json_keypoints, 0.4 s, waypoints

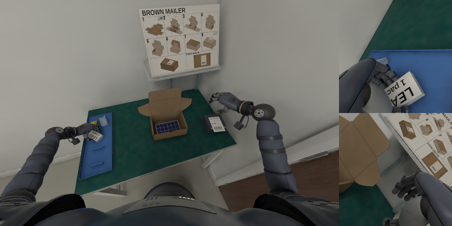R 544 -256 996, 46 16 -87, 63 63 45, 50, tips 15 14 125, 21 79 126, 4 79 125, -12 80 122, -28 82 109. L 480 505 770, 3 0 -100, -89 45 -3, 45, tips 15 -13 124, 21 -73 125, 4 -73 125, -13 -73 122, -27 -69 109. Base. Head 0 52. Camera 125 0 1469, 62 0 -79, 0 -100 0
{"right": {"points": [488.1, -275.0, 1100.5, 521.5, -278.1, 980.1, 565.8, -234.0, 1011.6], "thumb": [15.4, 14.3, 124.6], "index": [21.1, 79.3, 125.5], "middle": [4.0, 79.3, 125.1], "ring": [-12.5, 79.6, 121.6], "little": [-27.5, 82.0, 109.2]}, "left": {"points": [476.4, 505.3, 889.7, 450.9, 519.4, 768.9, 508.7, 490.2, 770.7], "thumb": [15.3, -13.3, 124.3], "index": [21.0, -73.0, 125.3], "middle": [3.8, -73.1, 125.4], "ring": [-12.9, -73.1, 121.7], "little": [-27.0, -69.2, 109.4]}, "base": [0.0, 0.0, 0.000], "head": [0.000, 0.908]}

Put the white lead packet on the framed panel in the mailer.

{"right": {"points": [488.3, -275.0, 1100.5, 521.7, -278.2, 980.1, 566.0, -234.1, 1011.5], "thumb": [15.5, 14.3, 124.6], "index": [20.8, 79.6, 125.6], "ring": [-12.5, 79.8, 121.6]}, "left": {"points": [477.4, 497.9, 938.4, 458.1, 509.0, 817.8, 502.2, 485.3, 819.0], "thumb": [15.9, -30.7, 122.2], "index": [20.9, -66.1, 124.0], "middle": [3.9, -68.4, 124.3], "ring": [-12.8, -70.5, 120.9], "little": [-27.1, -69.7, 109.4]}, "head": [0.001, 0.905]}
